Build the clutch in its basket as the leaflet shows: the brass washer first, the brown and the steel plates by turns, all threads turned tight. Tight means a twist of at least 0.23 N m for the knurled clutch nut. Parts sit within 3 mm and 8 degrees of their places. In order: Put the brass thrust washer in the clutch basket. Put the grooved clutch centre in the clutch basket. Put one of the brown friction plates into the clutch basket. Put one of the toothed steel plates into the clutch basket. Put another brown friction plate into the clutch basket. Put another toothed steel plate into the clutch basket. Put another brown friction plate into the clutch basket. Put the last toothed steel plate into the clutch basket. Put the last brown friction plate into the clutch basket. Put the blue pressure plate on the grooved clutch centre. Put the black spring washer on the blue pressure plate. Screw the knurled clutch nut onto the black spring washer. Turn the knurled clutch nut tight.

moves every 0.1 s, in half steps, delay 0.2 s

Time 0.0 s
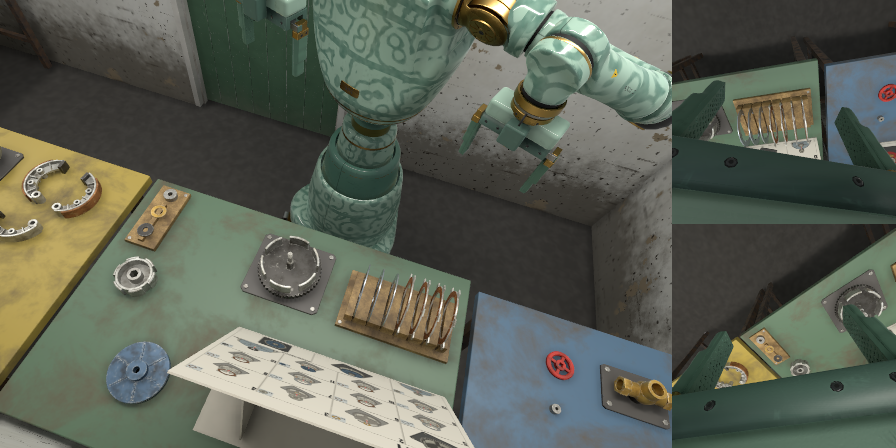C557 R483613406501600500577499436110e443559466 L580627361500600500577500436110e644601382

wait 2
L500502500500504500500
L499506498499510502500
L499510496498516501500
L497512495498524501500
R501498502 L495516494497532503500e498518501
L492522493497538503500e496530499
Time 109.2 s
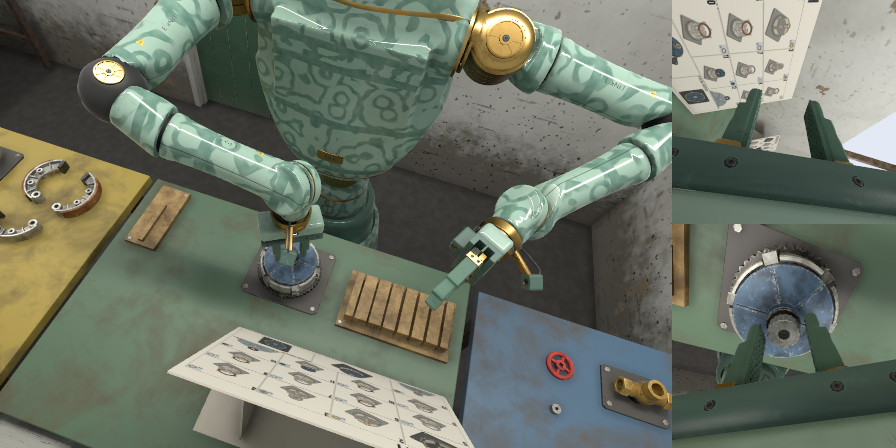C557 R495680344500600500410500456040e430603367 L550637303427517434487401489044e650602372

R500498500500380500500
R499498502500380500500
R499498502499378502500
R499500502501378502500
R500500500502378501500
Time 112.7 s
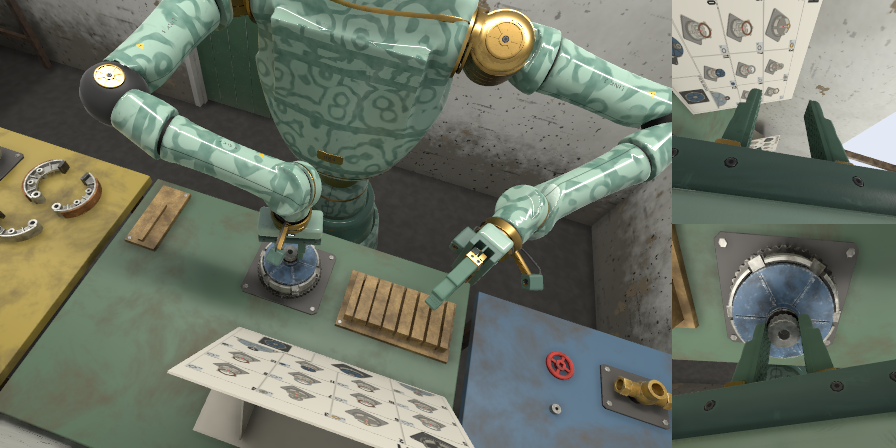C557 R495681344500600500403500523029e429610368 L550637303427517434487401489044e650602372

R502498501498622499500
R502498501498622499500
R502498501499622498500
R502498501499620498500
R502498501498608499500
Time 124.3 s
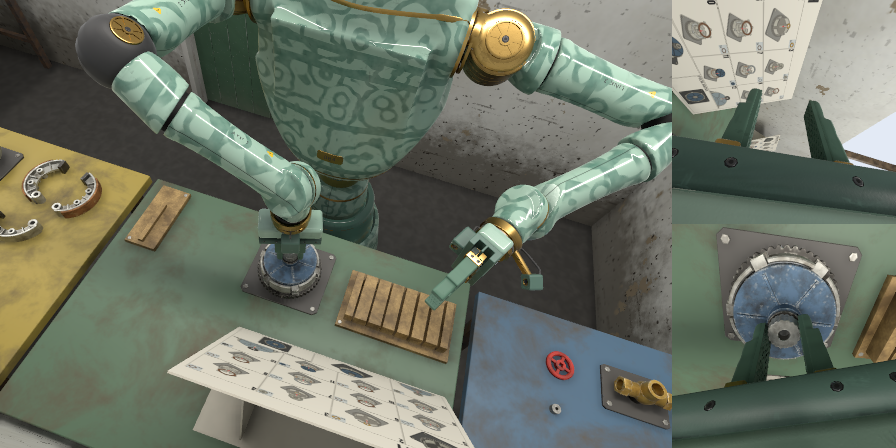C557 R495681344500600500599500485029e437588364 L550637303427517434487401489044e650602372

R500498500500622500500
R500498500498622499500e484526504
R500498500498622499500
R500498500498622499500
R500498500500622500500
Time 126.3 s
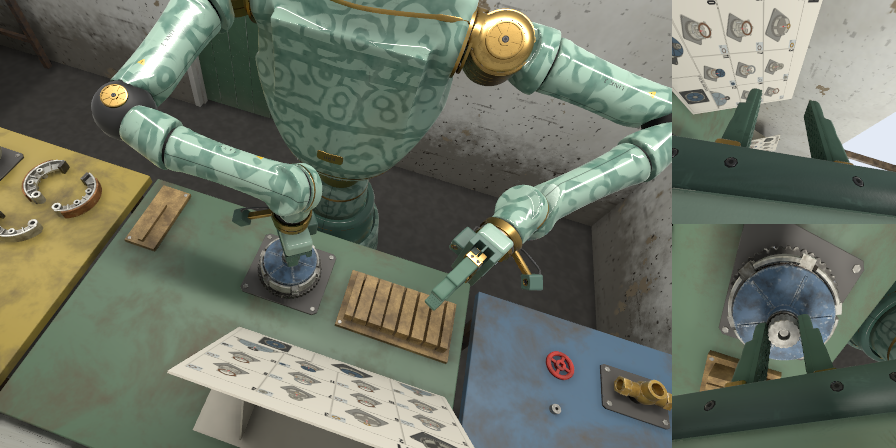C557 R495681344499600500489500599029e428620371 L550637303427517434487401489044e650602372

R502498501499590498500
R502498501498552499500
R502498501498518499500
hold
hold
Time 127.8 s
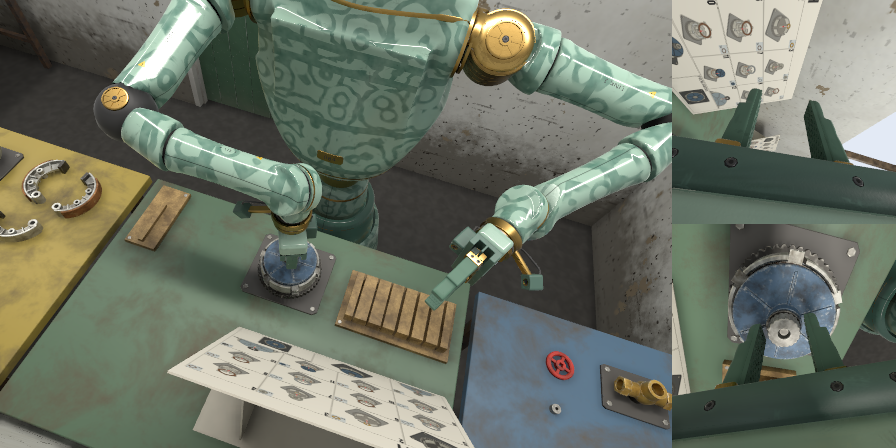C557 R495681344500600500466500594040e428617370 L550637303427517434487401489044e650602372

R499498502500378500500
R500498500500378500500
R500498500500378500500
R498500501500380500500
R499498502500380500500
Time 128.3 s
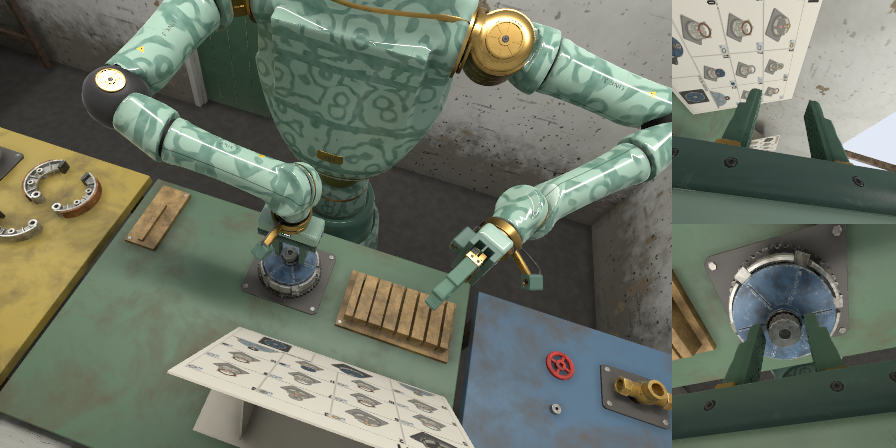C557 R495681343500600500400500510040e429608368 L550637303427517434487401489044e650602372

R500498500500378500500
R500498500500378500500
R499500502501378502500
R499498502501378502500
R500498500500378500500
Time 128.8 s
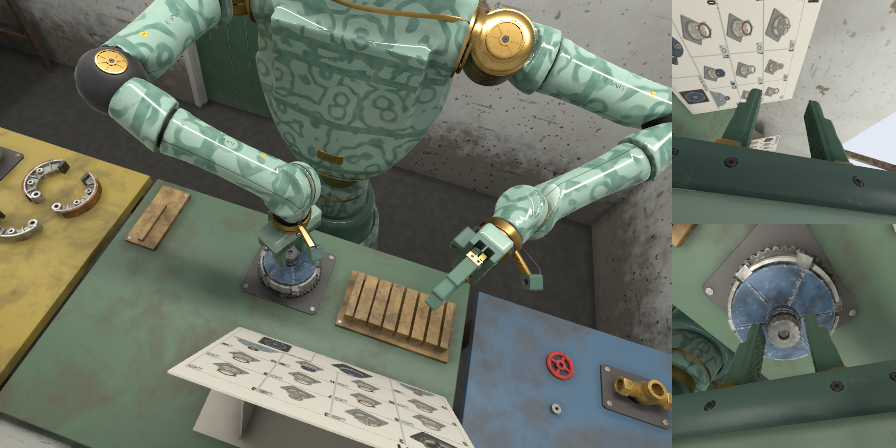C557 R495681344500600500447500415040e432599366 L550637303427517434487401489044e650602372

R500500500501380498500
R499500502502378501500
R499498502502378501500
R499498502500378500500
R500498500500380500500
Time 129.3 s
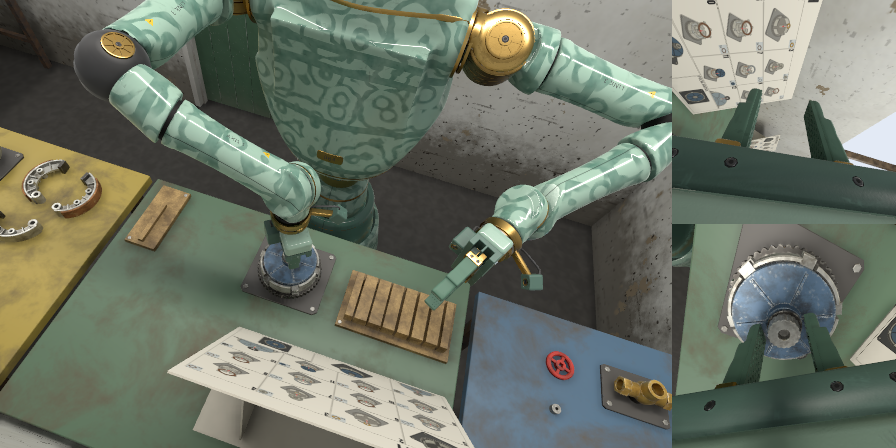C557 R495681344500600500553500415040e435592365 L550637303427517434487401489044e650602372

R500500500500378500500
R500500500502380501500
R499498502502392501500
R499498502500412500460
R499500502500446500500
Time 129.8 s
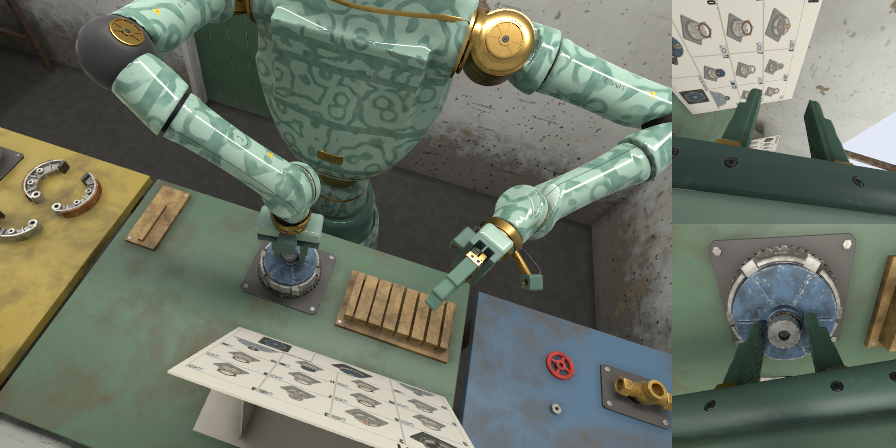C557 R495681343500600500600500506040e438587364 L550637303427517434487401489044e650602372

hold
hold
R500500500500506500500
R500500500500536500500
R500500500500570500500
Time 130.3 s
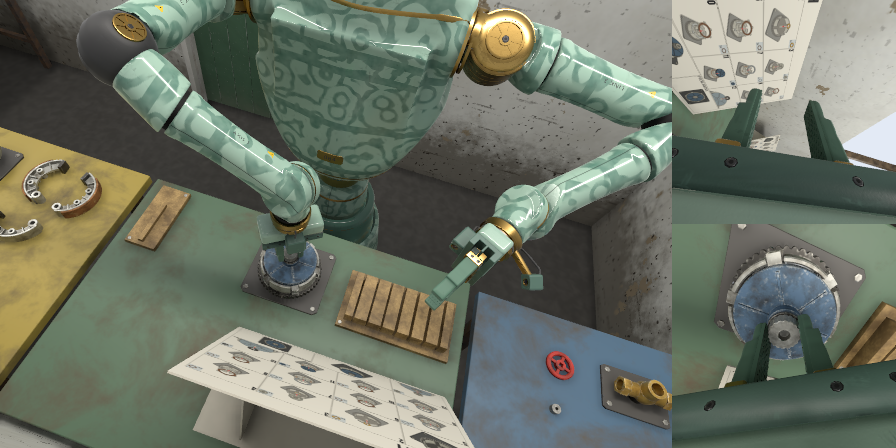C557 R495681344500600500596500528029e438586364 L550637303427517434487401489044e650602372

R500500500500598500500
R500500500500614500500
R500500500500620500500
R498500499500622500500e484526504
R498500499500622500500
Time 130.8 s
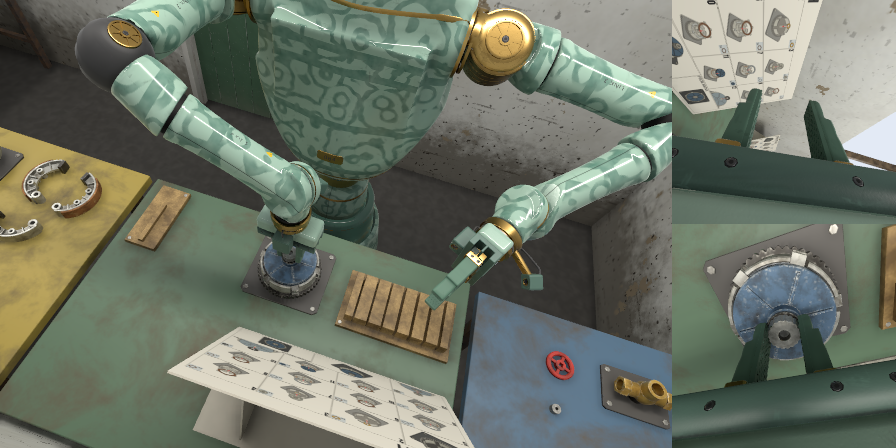C557 R495681344500600500583500445029e436590364 L550637303427517434487401489044e650602372

R498498499500624500500
R498498499498624499500
R498500499498624499500
R498500499500624500500
R498498501500622500500
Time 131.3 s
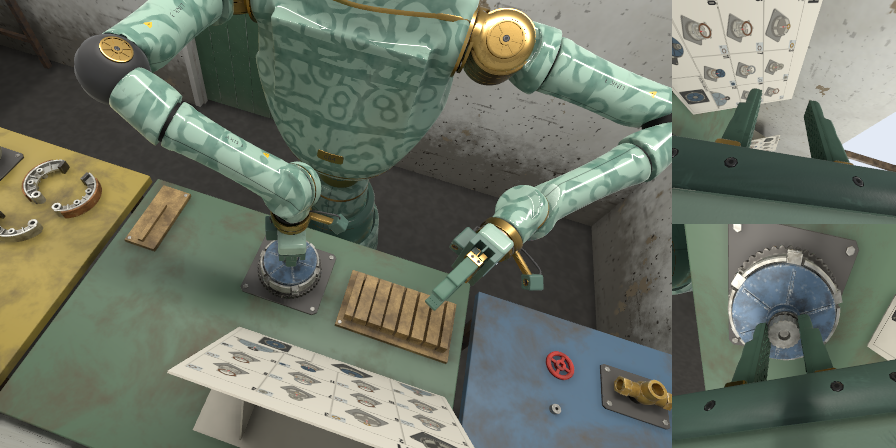C557 R495681343500600500487500401029e433596365 L550637303427517434487401489044e650602372

R499498502498624499500
R499500502498624499500
R499500502498622499500
R499498502500624500500
R499500502500624500500
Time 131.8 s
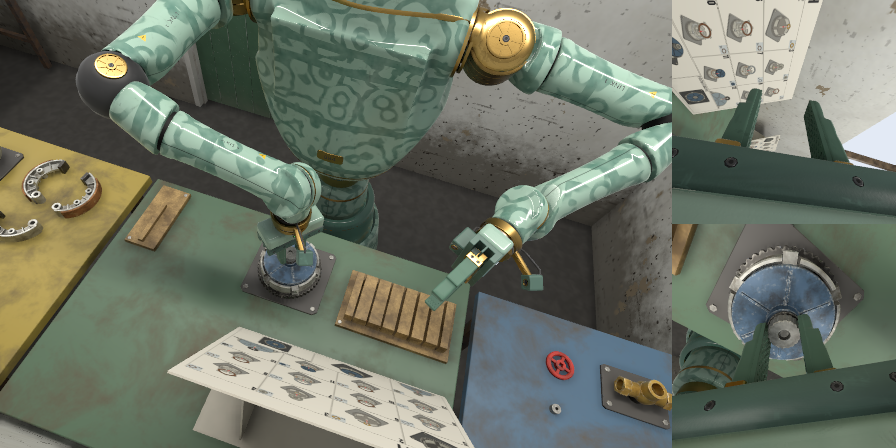C557 R495681343500600500406500467029e430604367 L550637303427517434487401489044e650602372

R499500502500624500500
R499498502498624499500
R502498501498624499500
R502498501501624498500
R502498501501624498500
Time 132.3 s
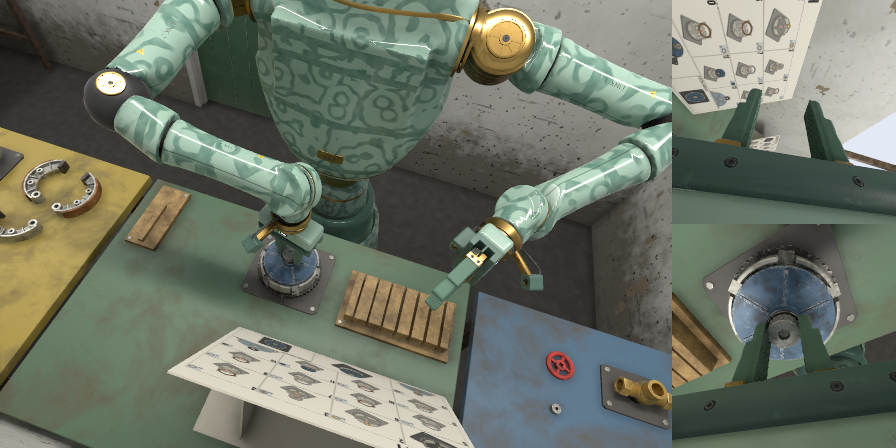C557 R495681343499600500429500570028e429613369 L550637303427517434487401488044e650602372

R502498501499626498500
R502498501498622499500
R502498501499610498500
R502498501499592498500
R500500500500556500500
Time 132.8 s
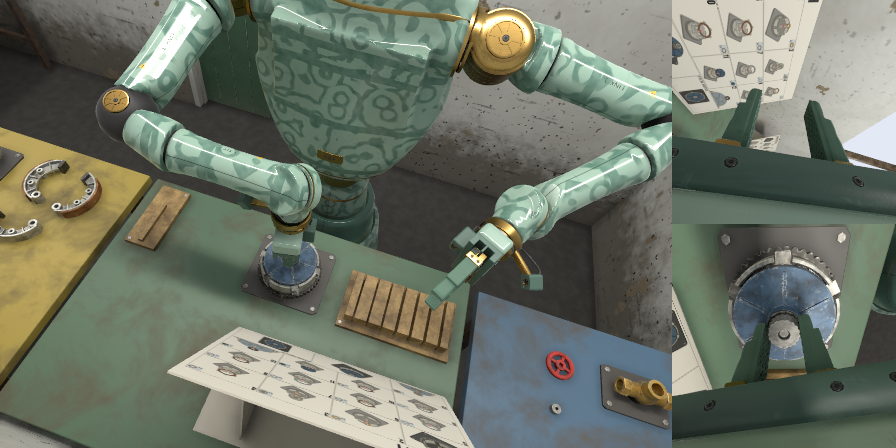C557 R495681344500600500528500596029e428623372 L550637303427517434487401489044e650602372

hold
R502500501500506500500
hold
R500500500500502500511
hold
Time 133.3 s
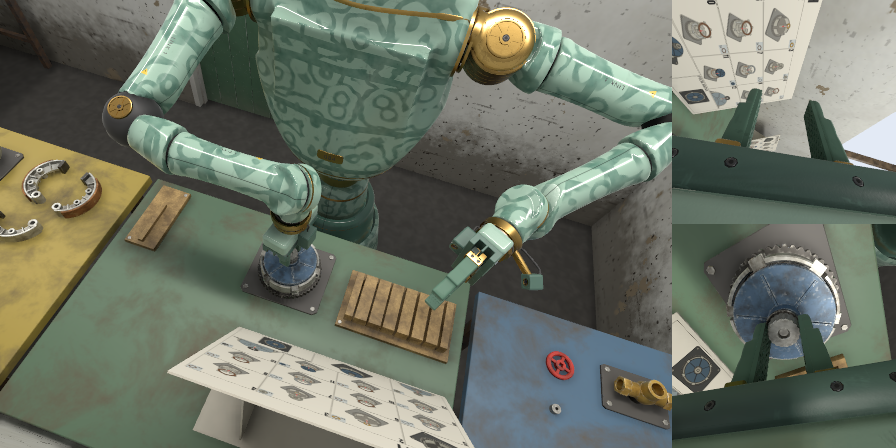C557 R495681344500600500550500587029e429625373 L550637303427517434487401489044e650602372

hold
hold
R499496502
R502486501
R501470502
R503442509
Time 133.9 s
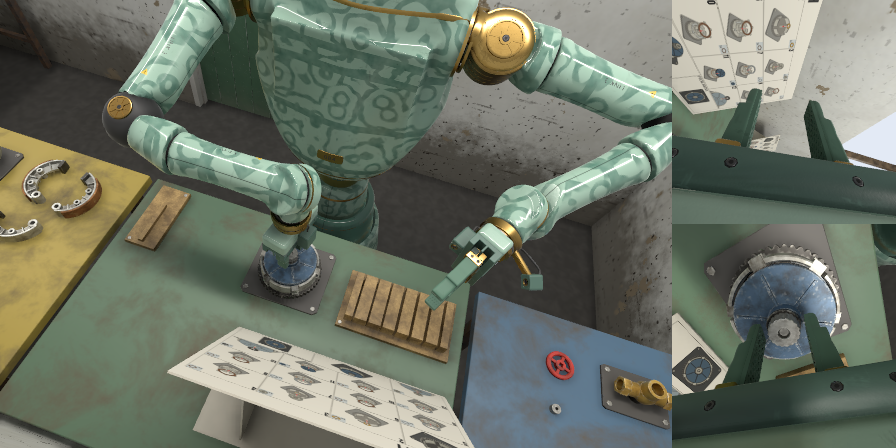C557 R495680344500600500551500586040e429625373 L550637303427517434487401489044e650602372

R504420520500500500530
R509416532
R513426541500500500500
R512446537
R507468525
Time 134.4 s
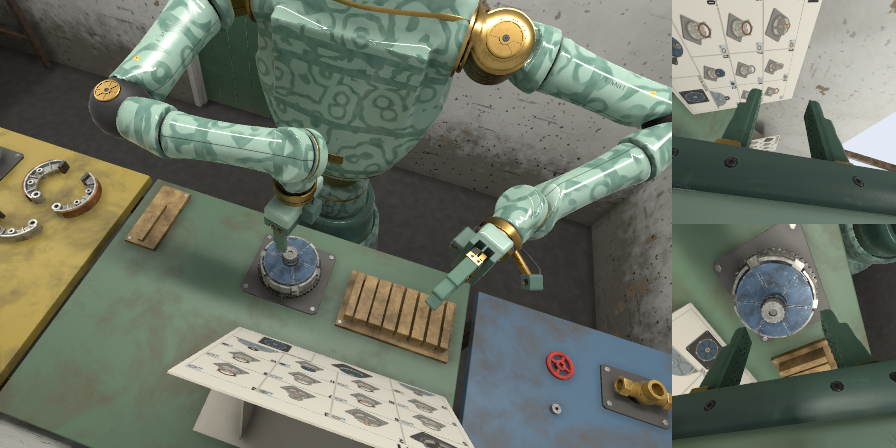C557 R497662350500600500551500586070e428615370 L550637303427517434487401489044e650602372

R504484514
hold
hold
hold
hold
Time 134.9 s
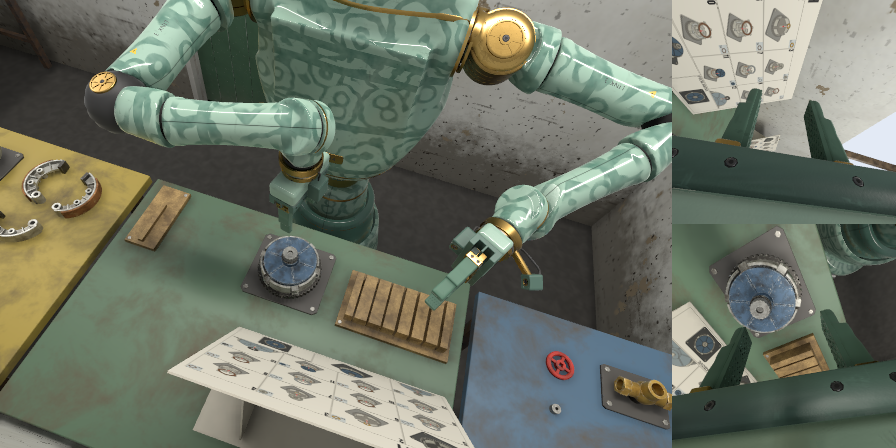C557 R498658353500600500551500586070e428613369 L550637303427517434487401489044e650602372

hold
hold
hold
hold
hold
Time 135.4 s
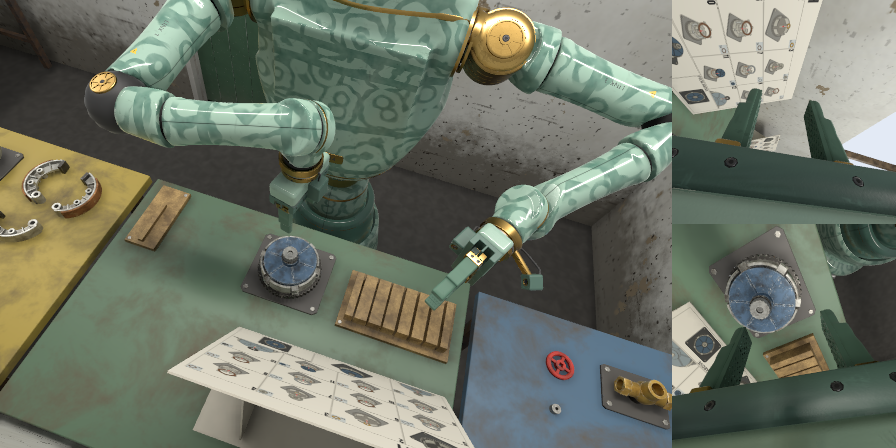C557 R498658353500600500550500586070e428613369 L550637303427517434487401489044e650602372

hold
hold
hold
hold
hold
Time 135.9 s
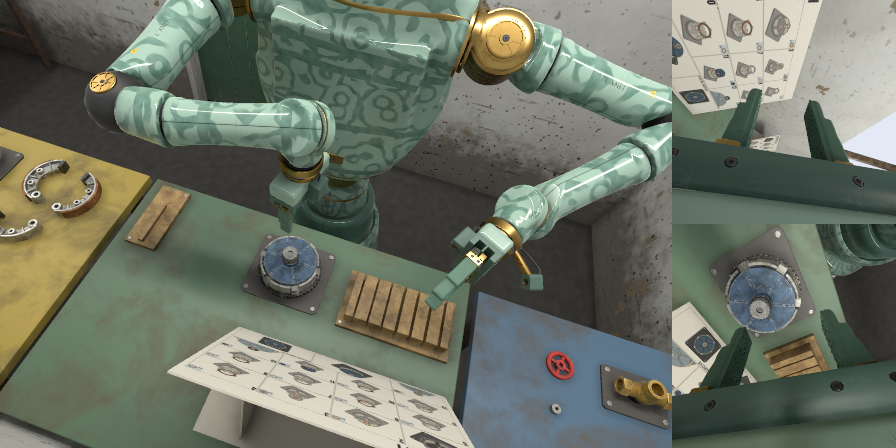C557 R498658353500600500550500586070e428613369 L550637303427517434487401489044e650602372

done
